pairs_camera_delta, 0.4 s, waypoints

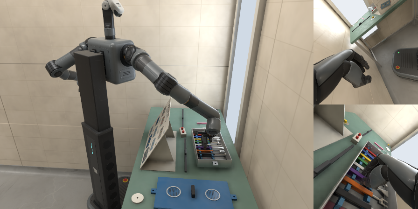R 289 251 1334, 1 92 40, 6 -40 91, 7, tips 17 35 124, 24 58 125, 6 59 124, -14 43 56. L -492 4 1846, 1 91 41, -100 1 1, 19, tips 17 -29 123, 25 -65 124, 6 -64 124, -13 -40 67. Base. Camera 810, -1 -91 -40

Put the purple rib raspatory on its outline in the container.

R: position x=+0 y=+1 z=+0 rotation rx=+0.3 ry=+0.3 rz=+0.0 grip=+1 thumb thumb_x=+0 thumb_y=-1 thumb_z=+0 index index_x=+0 index_y=+1 index_z=+0 middle middle_x=+0 middle_y=+1 middle_z=+0 ring ring_x=+0 ring_y=+0 ring_z=+0 | L: position x=+0 y=+0 z=+0 rotation rx=+0.0 ry=+0.2 rz=+0.0 grip=+1 thumb thumb_x=+1 thumb_y=+0 thumb_z=+0 index index_x=+0 index_y=+0 index_z=+0 middle middle_x=+0 middle_y=+0 middle_z=+0 ring ring_x=+0 ring_y=+0 ring_z=+0 | base forward=+0 left=+0 turn_left=+0.0
